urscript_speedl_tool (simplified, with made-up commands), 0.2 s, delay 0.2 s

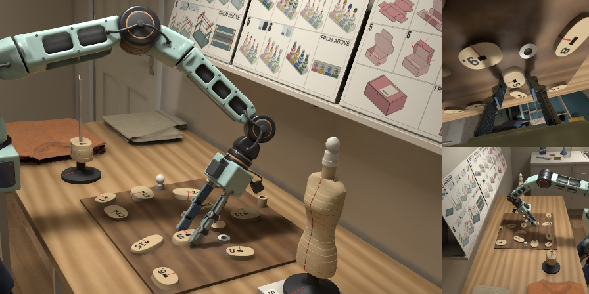R -26 600 1119, -50 81 -30, 51 0 -86, 50. Base. Camera 634, 2 33 94, 100 -7 0

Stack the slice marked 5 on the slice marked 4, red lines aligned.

speedl(in_tool([-0.066, -0.028, -0.074, -0.05, 0.00, -0.07]), a=5)
rq_move(170)
set_base([0.000, 0.000, 0.00])
